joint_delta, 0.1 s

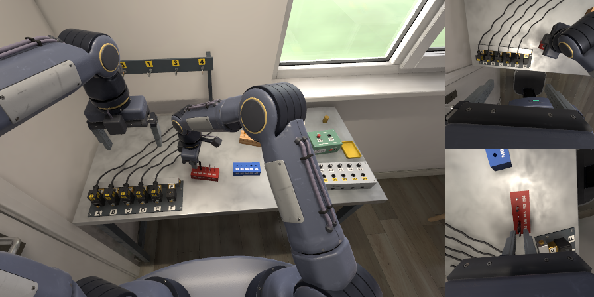R joints -29 64 0 74 -22 54 145, 510 60 69, 0 0 -100, -98 19 0, 15. L joints -22 10 -4 97 -19 80 22, 403 182 332, 0 0 -100, 0 -100 0, 110. Torso joints 539. Camera 48 -5 746, 61 -5 -79, -8 -100 0

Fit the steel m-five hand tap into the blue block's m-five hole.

R500503499502499495501497
